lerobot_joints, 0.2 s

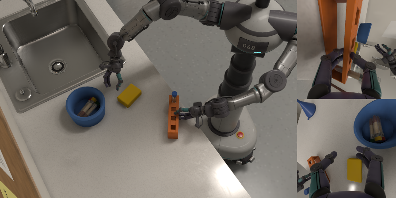R joints 143 35 -37 71 -134 44 -142, 393 -481 151, 64 5 -77, -33 -88 -33, 35, tips 0 -23 96, 8 23 97, -8 23 97. L joints 67 -15 99 43 114 28 -55, 395 -227 45, 16 -90 -40, 7 -40 91, 5, tips 0 10 95, 8 -6 96, -8 -6 96. Torso joints 363. Camera 1126 -137 1387, -49 -14 -86, -25 97 -1
{"right_j1.pos": 143.2, "right_j2.pos": 35.5, "right_j3.pos": -36.6, "right_j4.pos": 70.8, "right_j5.pos": -133.7, "right_j6.pos": 44.0, "right_j7.pos": -142.4, "right_grip.pos": 42, "right_thumb_x.pos": 0.0, "right_thumb_y.pos": -23.3, "right_thumb_z.pos": 95.5, "right_index_x.pos": 7.6, "right_index_y.pos": 23.3, "right_index_z.pos": 96.6, "right_middle_x.pos": -7.6, "right_middle_y.pos": 23.2, "right_middle_z.pos": 96.9, "left_j1.pos": 67.3, "left_j2.pos": -14.8, "left_j3.pos": 98.6, "left_j4.pos": 42.6, "left_j5.pos": 113.5, "left_j6.pos": 27.6, "left_j7.pos": -54.9, "left_grip.pos": 6, "left_thumb_x.pos": 0.0, "left_thumb_y.pos": 10.3, "left_thumb_z.pos": 95.2, "left_index_x.pos": 7.6, "left_index_y.pos": -5.7, "left_index_z.pos": 96.3, "left_middle_x.pos": -7.6, "left_middle_y.pos": -5.7, "left_middle_z.pos": 96.3, "t1.pos": 363.0}

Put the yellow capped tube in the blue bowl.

{"right_j1.pos": 142.4, "right_j2.pos": 36.0, "right_j3.pos": -35.3, "right_j4.pos": 69.0, "right_j5.pos": -134.7, "right_j6.pos": 53.1, "right_j7.pos": -139.6, "right_grip.pos": 43, "right_thumb_x.pos": 0.0, "right_thumb_y.pos": -23.4, "right_thumb_z.pos": 95.5, "right_index_x.pos": 7.6, "right_index_y.pos": 24.0, "right_index_z.pos": 96.6, "right_middle_x.pos": -7.6, "right_middle_y.pos": 23.3, "right_middle_z.pos": 96.9, "left_j1.pos": 67.3, "left_j2.pos": -15.0, "left_j3.pos": 98.6, "left_j4.pos": 42.2, "left_j5.pos": 113.5, "left_j6.pos": 27.7, "left_j7.pos": -54.9, "left_grip.pos": 0, "left_thumb_x.pos": 0.0, "left_thumb_y.pos": -14.1, "left_thumb_z.pos": 79.6, "left_index_x.pos": 7.6, "left_index_y.pos": 15.2, "left_index_z.pos": 82.4, "left_middle_x.pos": -7.6, "left_middle_y.pos": 15.2, "left_middle_z.pos": 82.4, "t1.pos": 362.9}
